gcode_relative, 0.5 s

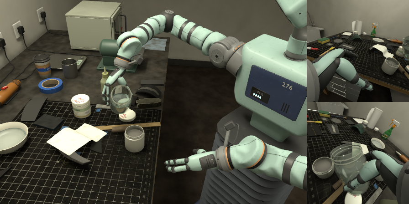R 439 -391 149, -4 38 -92, 96 -23 -14, 78, tips 13 -7 104, 17 86 105, 3 80 106. L 446 -52 135, -11 -77 -63, -99 14 0, 81, tips 13 10 103, 18 -89 104, 4 -89 105. Camera 830 256 687, -53 -61 -59, -77 64 3

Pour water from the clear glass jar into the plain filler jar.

T1 G91 G1 X-10.1 Y32.2 Z-34.4 A-14.2 B7.0 C4.9 S62.7
T2 G91 G1 X0.2 Y-0.3 Z-0.1 A0.0 B0.0 C0.0 S80.0
